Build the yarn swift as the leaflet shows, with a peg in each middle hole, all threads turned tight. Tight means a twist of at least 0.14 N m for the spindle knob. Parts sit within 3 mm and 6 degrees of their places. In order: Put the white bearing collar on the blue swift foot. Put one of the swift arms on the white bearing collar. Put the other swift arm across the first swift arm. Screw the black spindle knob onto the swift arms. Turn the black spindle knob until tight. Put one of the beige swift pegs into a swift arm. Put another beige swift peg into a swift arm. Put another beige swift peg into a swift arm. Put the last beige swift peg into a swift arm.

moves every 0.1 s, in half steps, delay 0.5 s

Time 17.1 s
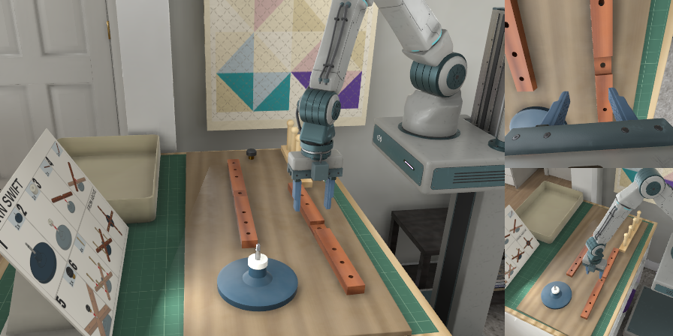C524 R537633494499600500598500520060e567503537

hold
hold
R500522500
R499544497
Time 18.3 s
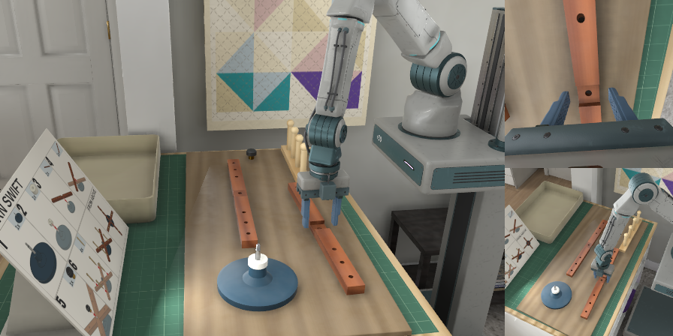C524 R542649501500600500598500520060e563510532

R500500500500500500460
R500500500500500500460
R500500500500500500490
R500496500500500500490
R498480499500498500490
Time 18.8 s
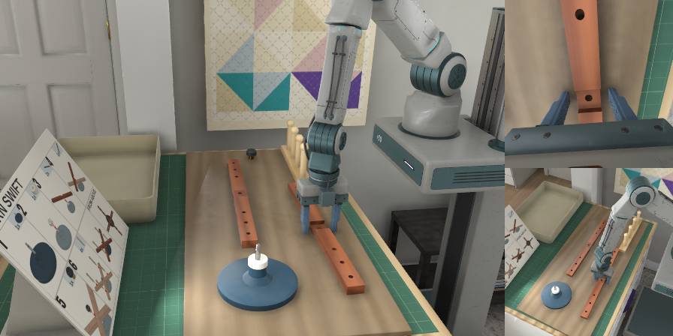C524 R542652501500600500598500520060e561513530

R495464494500494500500
R485460480500482500500
R476464464500470500500
R468470454500464500500
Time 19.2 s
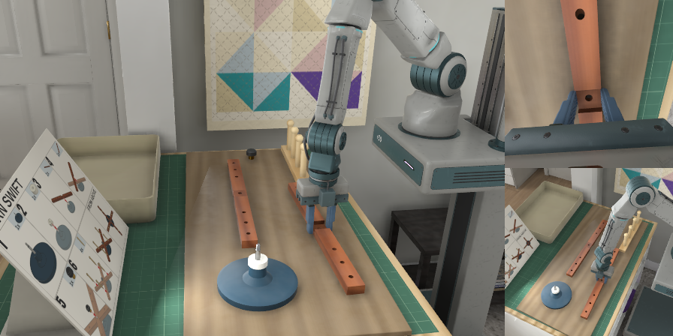C524 R542652501500600500598500520036e561513530

R463472448500464500500
R462474450500464500500
R463476451498464499500
R467478453497464501500
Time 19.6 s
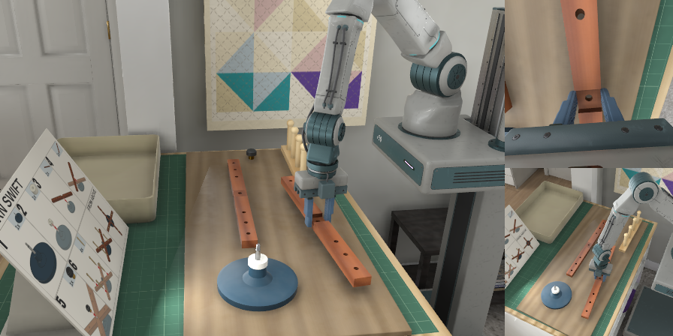C524 R540645498500600501596500529036e562510533

R467478453499464502500
R467476453500464500500
R465476452500464500500
R464478454497464501500
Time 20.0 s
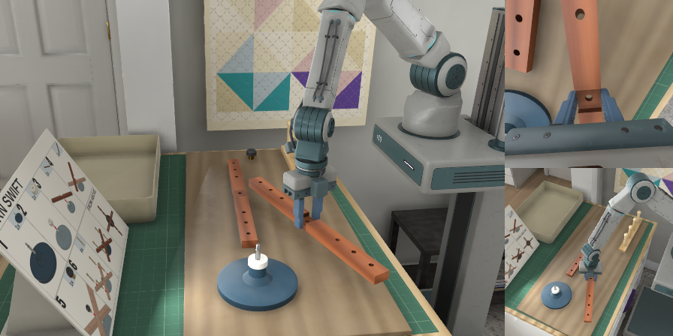C524 R532639487500600501584499554036e559512535

R467478453497464501500
R467478453500464500500
R465478452500464500500
R465478452499464502500
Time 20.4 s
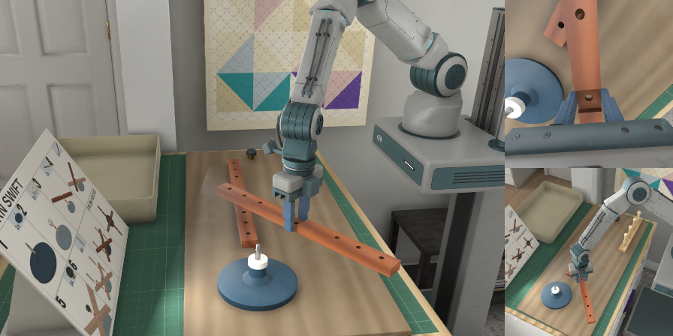C524 R524635477500600501565499576036e555517535

R464478454499464502500
R464476449500464500500
R463478448500466500500
R470488458499470502500
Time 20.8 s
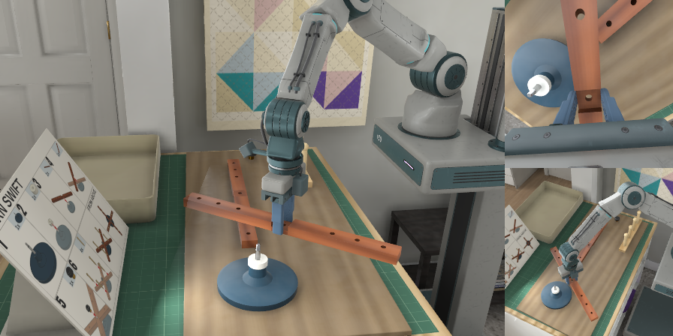C524 R517630467500600501542499591036e551523533

R479496474499476502500
R488502485500484500500
R494506491500492500500
hold
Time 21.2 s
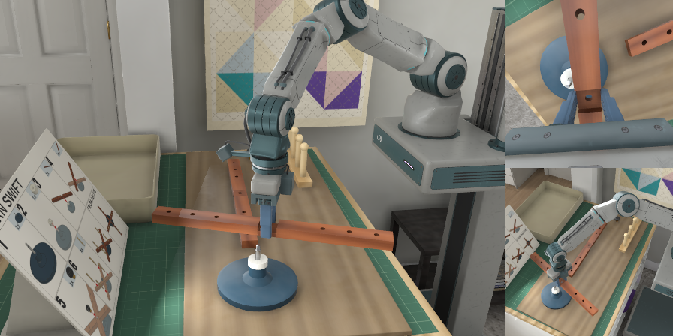C524 R509625456500600501515499599036e549532527

R500500500
hold
hold
hold
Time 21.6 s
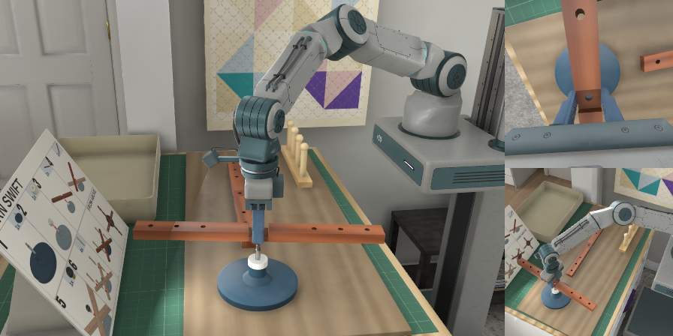C524 R505625450500600501499499600036e548540522

R500502500
R498508499
R499510497501498498500
R501510498
R500510500
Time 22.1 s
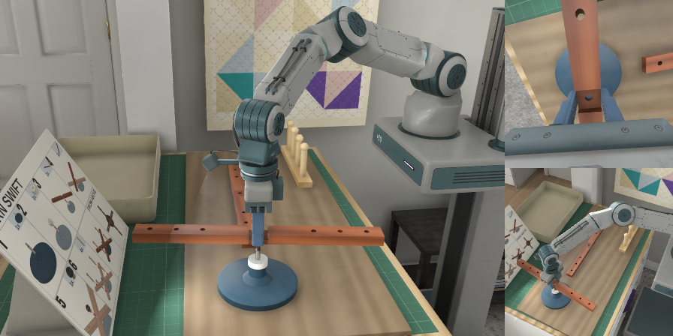C524 R505626450500600501499499600036e548541521

R499510502
R499510502
R500510500
R500508500
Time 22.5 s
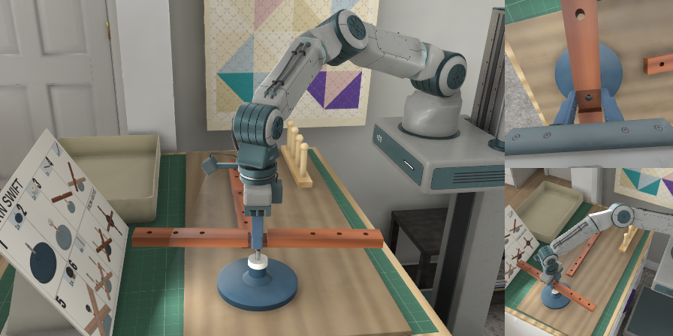C524 R504627450500600501499499600036e548543521

R500508500
R502510501
R499512502
R499512502
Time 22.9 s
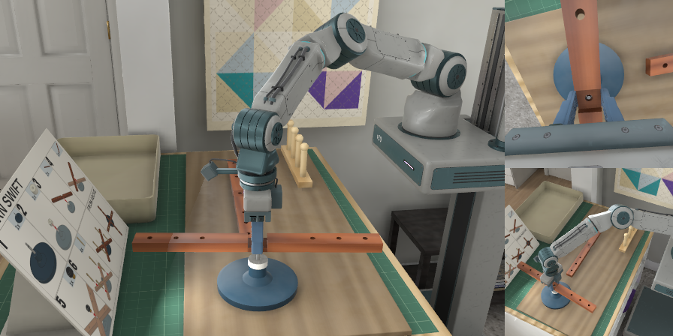C524 R504630450501600501498499600036e548545520

R500508500
R500508500
R500510500
R500510500
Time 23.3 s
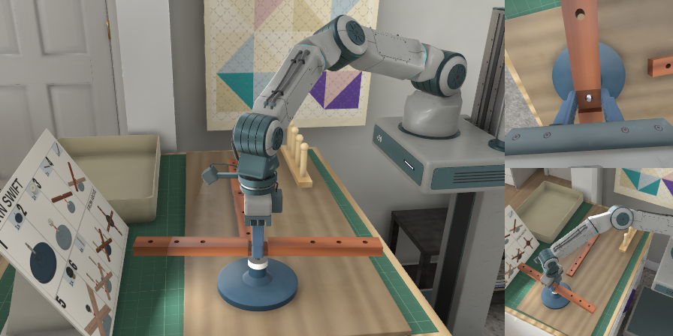C524 R505632449501600501498499600036e548546520

R499510502
R499508502
hold
hold
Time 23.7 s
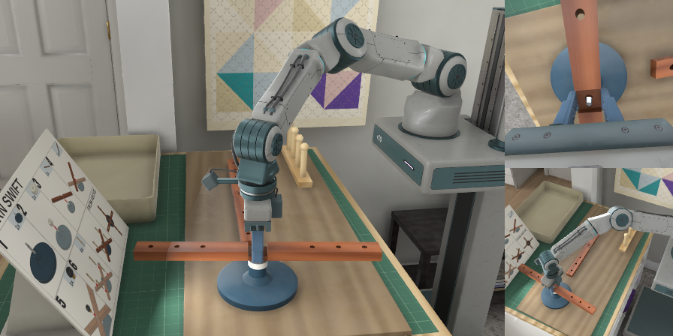C524 R505635449501600501498499600036e547547520

R500500500
hold
hold
hold
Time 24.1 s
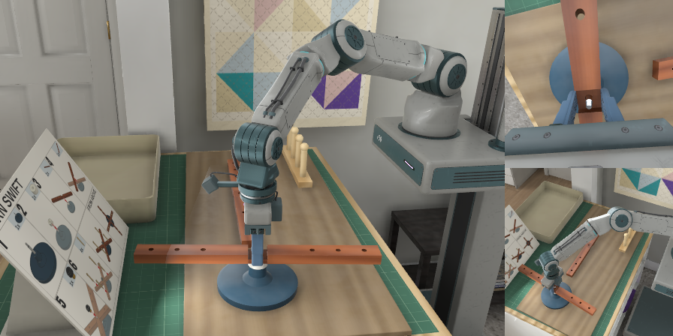C524 R505636449501600501498499600036e547548519

R500498500
hold
hold
hold
R500500500500500500524
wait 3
R500496500
R499478502
R499462502500502500500
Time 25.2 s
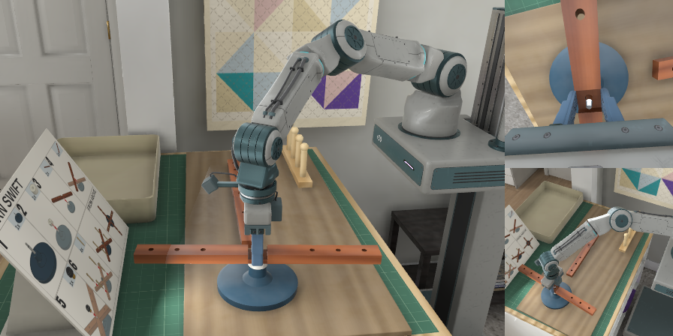C524 R505636449501600501498499600050e547548519

R501458503500512500500
R501464503500524500500
R498474513500532500500
R496482531500534500500
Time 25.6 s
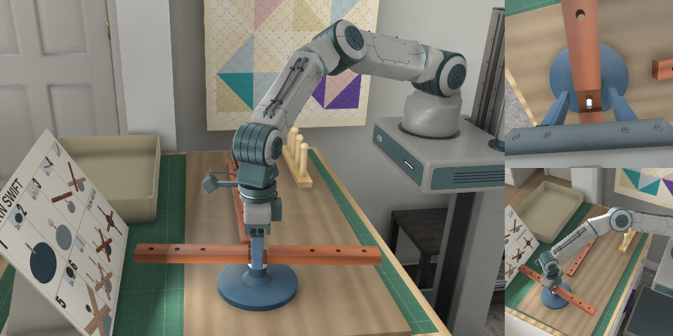C524 R504636449501600501498499600060e547548519

R493492560500534500500
R490498583500536500500
R489502591500536500500
R490502590500536500500
